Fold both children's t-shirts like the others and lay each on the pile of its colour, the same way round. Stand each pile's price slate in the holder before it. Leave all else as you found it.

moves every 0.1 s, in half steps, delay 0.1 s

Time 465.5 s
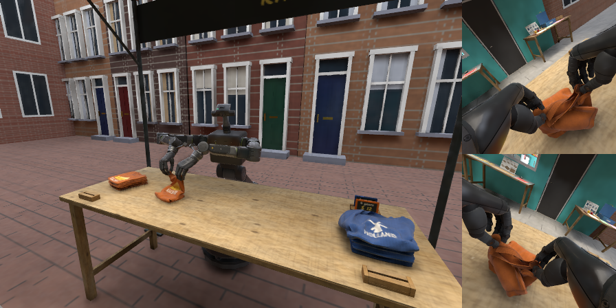C513 R400603566513595473451482415000t516543622i521557625m504556625r488552622l472554609e363565667 L422603548471595505569517570004t516461623i521443625m504441625r488441621l472445609e533572566

R480452471493502505500e507480491 L480452471493500507500t500494498e477478503
R480450471493500505500e508482487 L478452471493500505500
R480452471493500505500e505486491 L478450471493500505500
R476456470493500505500 L480456471493500505500
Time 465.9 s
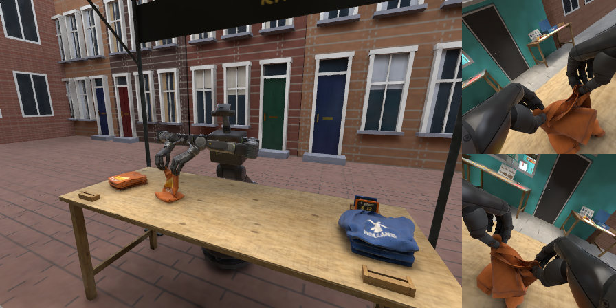C513 R395593559510594469451477416000t516543622i521557625m504556625r488552622l472554609e364561665 L417594541467594501568523569004t516461623i521443625m504441625r488441621l472445609e528568567

R478460471493500505500 L478460471493500507500
R478464469491500505500 L478464469493500507500
R476468468491500507500 L476470466493500505500
R474474466493500507500 L475474464491500505500
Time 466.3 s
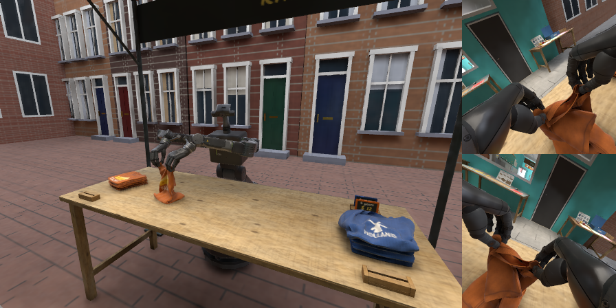C513 R390587553507593464452472417000t516543622i521557625m504556625r488552622l472554609e365559662 L413588535464593498568528568004t516461623i521443625m504441625r488441621l472445609e523566568

R475480464493500507500i499494498 L474482466491500507500
R473484462491502505500 L475486464491498507500
R473488464491502505500e508500483 L475490464493498507500
R476494468493500505500 L476496466493500505500t500493498i499505499m500503499
